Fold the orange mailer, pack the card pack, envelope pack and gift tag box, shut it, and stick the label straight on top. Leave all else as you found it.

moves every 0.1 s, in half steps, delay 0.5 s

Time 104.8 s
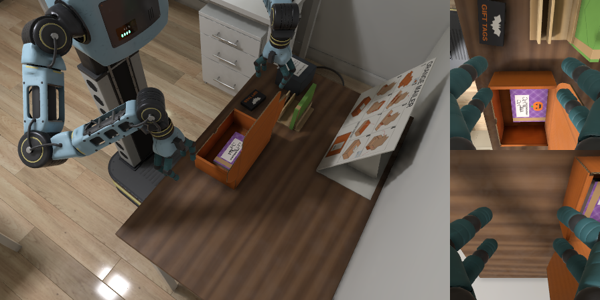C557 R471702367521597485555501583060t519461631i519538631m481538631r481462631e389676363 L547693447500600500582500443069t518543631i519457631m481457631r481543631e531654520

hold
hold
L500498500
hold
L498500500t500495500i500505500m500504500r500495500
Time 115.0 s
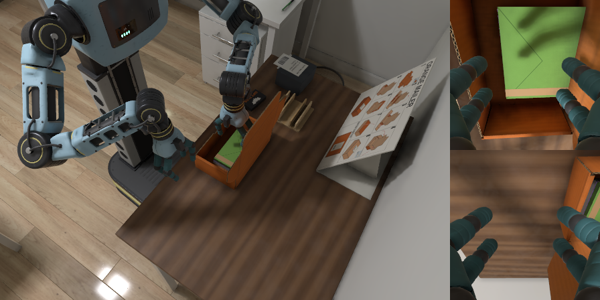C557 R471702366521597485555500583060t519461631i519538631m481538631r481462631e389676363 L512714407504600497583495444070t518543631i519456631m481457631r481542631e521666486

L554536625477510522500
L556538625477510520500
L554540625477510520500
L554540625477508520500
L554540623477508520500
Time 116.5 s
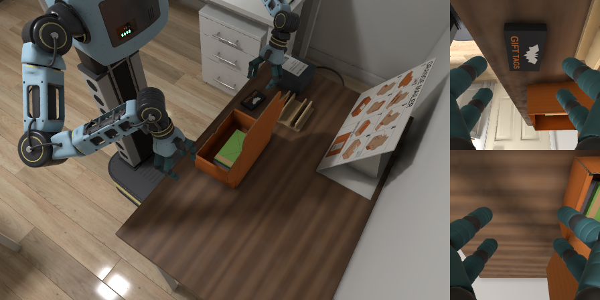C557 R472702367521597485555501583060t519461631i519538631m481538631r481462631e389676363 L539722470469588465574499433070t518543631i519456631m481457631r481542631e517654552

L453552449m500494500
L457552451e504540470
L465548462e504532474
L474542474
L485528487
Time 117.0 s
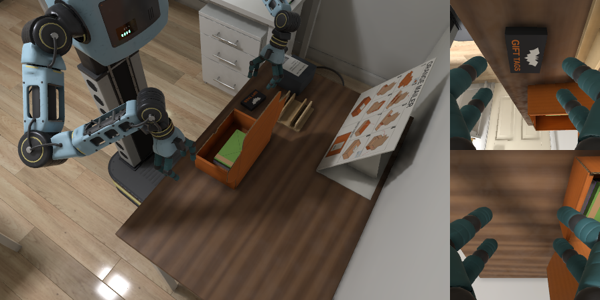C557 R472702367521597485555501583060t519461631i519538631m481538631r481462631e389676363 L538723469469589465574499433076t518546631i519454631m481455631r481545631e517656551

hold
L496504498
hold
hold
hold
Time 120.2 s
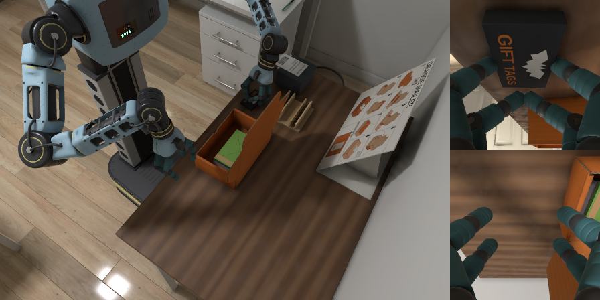C557 R472702367521597485555501583060t519461631i519538631m481538631r481462631e389676363 L529736459469589465574499433048t518531631i519467631m481492625r481507625e517664545

R534476492500454498500t500504500i500493499m500493499r500507499 L535424538500498500500t500487498i500520496m500506498r500494498
R538476492500450498500t500503500i500496500m500496500r500504500 L537426540500492500500t500484497i500525494m500511496r500489496
R538476492500450498500t500505500i500492499m500492499r500508499 L532438528500484502500t500485497i500524495m500509497r500491497
R538476492500448498500t500502500i500499500m500499500r500501500 L519454509500474502500t500487497i500521495m500503499r500497499
R538474492502448496500t500505499i500493499m500493499r500507499 L505468488500464502500t500489498i500518496m500497501r500504501
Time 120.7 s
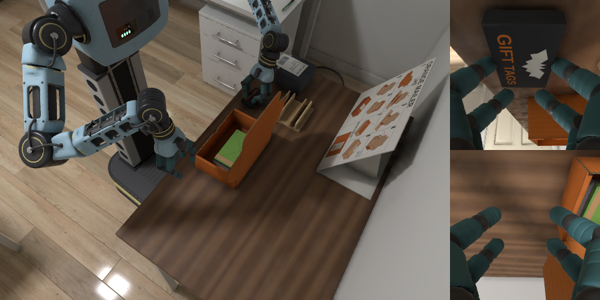C557 R474700366523597487547500588041t519471631i519529631m481529631r481471631e391675362 L531732461469589465574499433050t518532631i519466631m481480629r481519629e518661547

R538474492502448496500t500499500i500502500m500501500r500498500 L496480474500456500500t500491499i500515498m500493503r500507503
R538476492500450496500i500502501m500502501 L490486467498454500500t500493499i500513498m500492503r500508503
R538476492500450498500 L488488463498452500500i500512498m500493502r500507502
R538476492500450498500r500498501 L487488461498452500500m500496501r500504501
R538474492500450498500m500501500 L487488461500452500500t500491499i500515498m500500499r500499500
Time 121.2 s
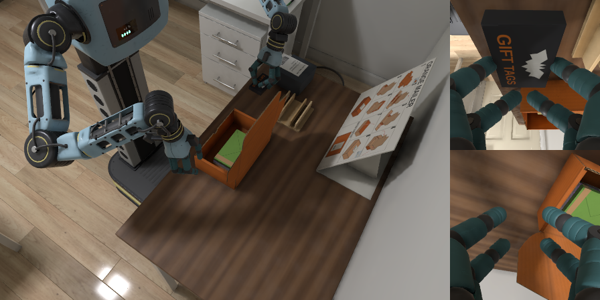C557 R482696365526596497513500599032t519476631i519524630m481524630r481476631e397672360 L537720465474589462582500443049t518531631i519466631m481488627r481511626e517653552

R538476492500450496500 L487488461500452500500t500489498i500519497m500504499r500496499
R538474492500450496500 L485490461500452500500t500488498i500521496m500506498r500494498
R538474492500450496500 L485490461500452500500i500519496
R538474492500450496500 L485490461500452500500t500489498m500502500r500498500
R538476492500450498500 L487488461500452500500t500490498i500517497m500499500r500501500
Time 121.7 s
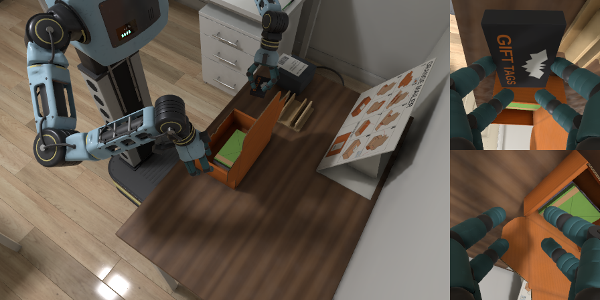C557 R490691363527596507478499597035t519474631i519526631m481525631r481474631e405668359 L536718458488589455596500473050t518532631i519466631m481481629r481519629e517653553

R538476492500448498500 L487488461498452498500t500491498i500515497m500497501r500503501
R538474492500450498500 L487488461498450498500t500492499i500514498m500496501r500504501
R538474492500450496500 L487488461500450498500i500513498m500496501r500504501
R540474493500450496500 L487488461500450500500t500491498i500515497m500499500r500501500
R532478494500458496500 L487488461500452500500t500489498i500517497m500502500r500498500
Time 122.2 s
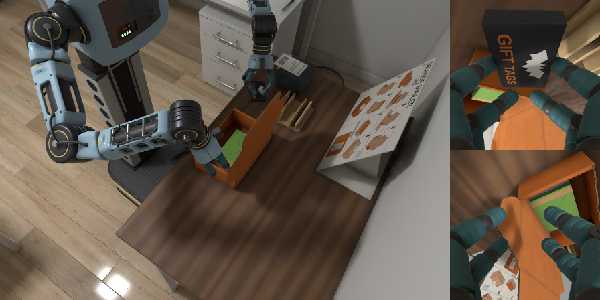C557 R498686362524596517445499584035t519474631i519526631m481526631r481474631e414663359 L534716450503589454600500506049t518532631i519466631m481485628r481514628e518657550

L487490459498452500500t500488498i500518496m500504499r500496499
R508492499500488498500 L487488459498452500500i500519496
R500496500 L487488459500450498500i500518496
L485486459500450498500t500490498i500517497m500499500r500501500
L487488459500452498500i500515498m500497501r500502501
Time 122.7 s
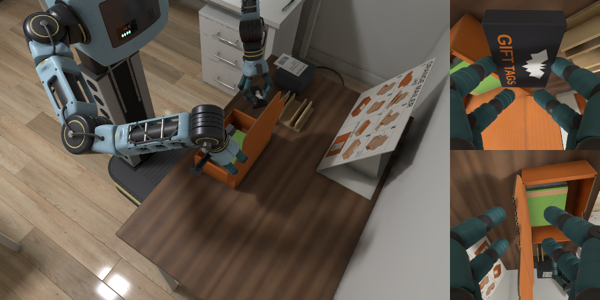C557 R506682360518595525420499559035t519474631i519526631m481526631r481474631e426656362 L532714442519589458592499539049t518532631i519466631m481482629r481517629e519665542

L487488459500452500500t500491499i500514498m500496501r500504501
L487490461500452500500t500492499
L482494447500460500500r500502500
L471504422t500491499i500516497m500501500r500499500
L461518400500488498500t500489498i500518496m500503499r500497499
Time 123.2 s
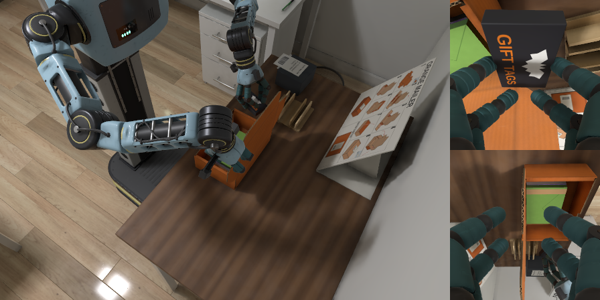C557 R507681360517595526417500555035t519474631i519526631m481526631r481474631e427654362 L530712433532588466574500568049t518531631i519466631m481484628r481515628e519675528

L455532391i500519496
L453544397i500518496
L454554411i500517497
L463556432t500490498i500516497m500499500r500501500
L475552458
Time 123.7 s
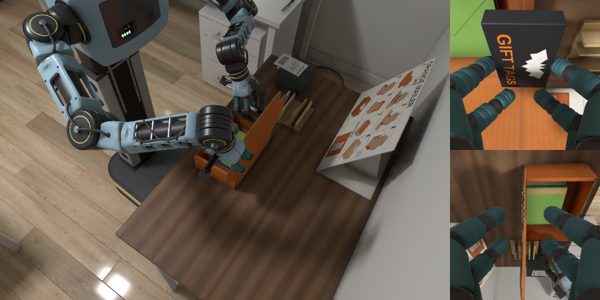C557 R507681360517595526417500555035t519474631i519526631m481526631r481474631e427654362 L527712421539589475555500584049t518532631i519466631m481483629r481516629e516681508

L484546477
L491542489
L496534494
hold
hold
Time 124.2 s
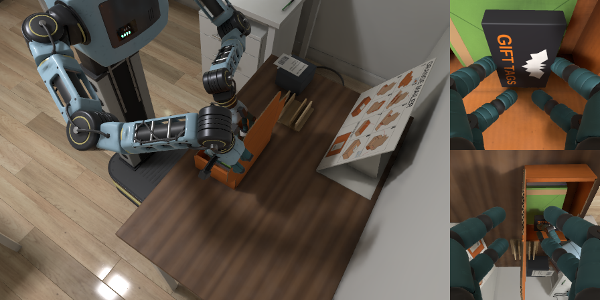C557 R507681360517595526417500555035t519474631i519526631m481526631r481474631e427654362 L519723403540588476554499584049t518532631i519466631m481484628r481515628e510684492

hold
hold
Lt500489498i500517497m500501500r500499500
Lt500492499i500513498
L498504502t500497500i500504500
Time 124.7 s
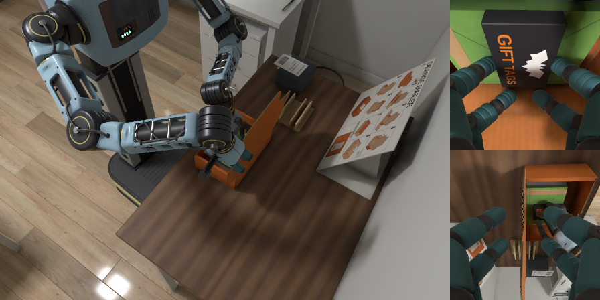C557 R507681360517595526417500555035t519474631i519526631m481526631r481474631e427654362 L518729402540588475555499584049t518532631i519466631m481483628r481516628e508685491

L498506502t500501500i500499500m500498500r500502500
Lt500503500i500497500m500496500r500504500
L498500502t500505500i500495500m500494501r500506501
L496476506502502504500t500513499i500487499m500479502r500522502
L495452510504504506500t500510500m500479503r500522503
L493434518509514507500t500504500i500495500m500482502r500518502
L496428524511524507500i500503500r500510500
L498428530512532505500m500495500r500505500e537468516
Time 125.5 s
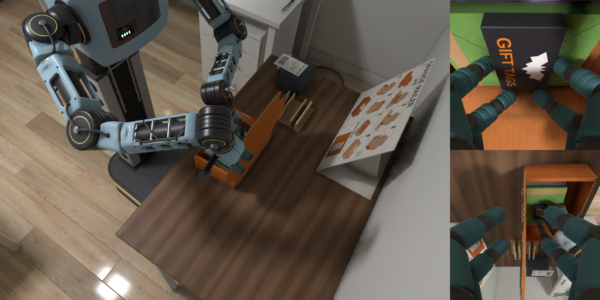C557 R507681360517595526417500555035t519474631i519526631m481526631r481474631e427654362 L518729402539588475555499584054t518534631i519464631m481482628r481517628e508685491

L502432536514540505500
L502432538514544505500
L504434538514546507500
L508436538512546505500
L516438537510546505500
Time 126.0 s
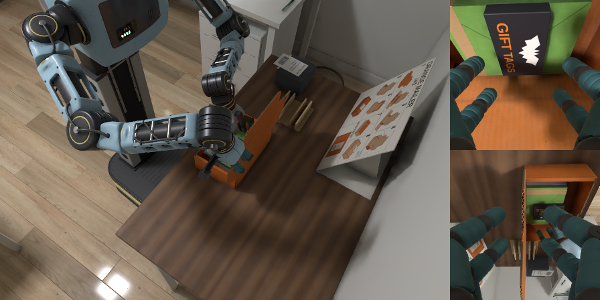C557 R507681360517595526417500555035t519474631i519526631m481526631r481474631e427654362 L517720404534591476561498579071t518543631i519456631m481460631r481540631e512682493

L524442536508546503500
L530442536506548504500
L532444536504548504500
L532444536502548504500
L534446534502548504500
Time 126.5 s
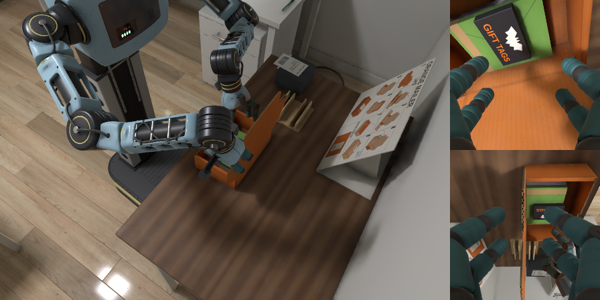C557 R507681360517595526417500555035t519474631i519526631m481526631r481474631e427654362 L518707411523594475582495557068t518542631i519458631m481458631r481541631e519676498

L534448534502548504500
L534448534502548504500
L534448534502548504500
L536448534502546504500
L536452530502548504500
